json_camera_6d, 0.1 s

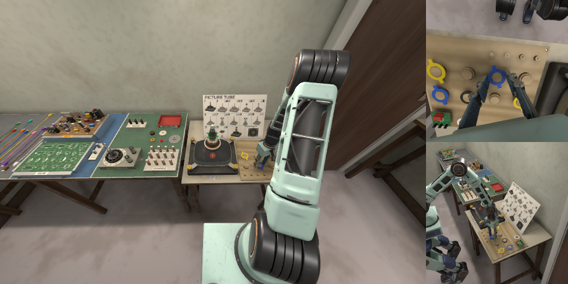R 281 129 846, 0 66 75, -93 28 -24, 45. Base. Camera 753, 0 -66 -75
{"arm": {"position": [0.281, 0.129, 0.846], "rotation": [0.370, 0.699, -0.612, -0.929, 0.279, -0.243], "gripper": 0.045}, "base": [0.000, 0.000, 0.000]}

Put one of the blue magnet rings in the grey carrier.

{"arm": {"position": [0.281, 0.127, 0.843], "rotation": [0.370, 0.699, -0.612, -0.929, 0.279, -0.243], "gripper": 0.042}, "base": [0.000, 0.000, 0.000]}
